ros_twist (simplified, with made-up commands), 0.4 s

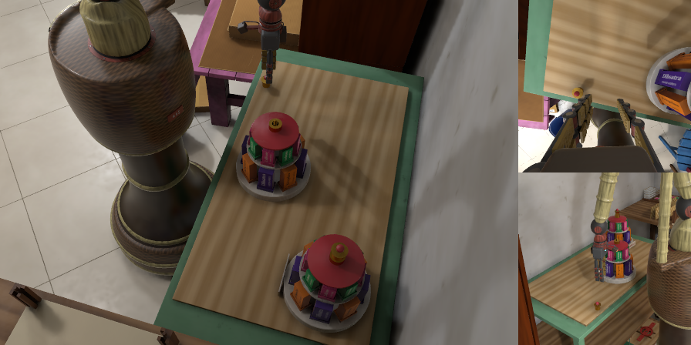R 290 324 929, 1 -2 -100, 65 -76 2, 51. Base. Camera 956 -513 1986, -35 42 -84, 76 65 0

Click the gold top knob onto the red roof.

twist: {linear: {x: -0.125, y: 0.130, z: -0.141}, angular: {x: -0.01, y: 0.00, z: 0.00}}
gripper: {position: 0.051}
cmd_vel: {linear: {x: 0.000, y: 0.000}, angular: {z: 0.000}}
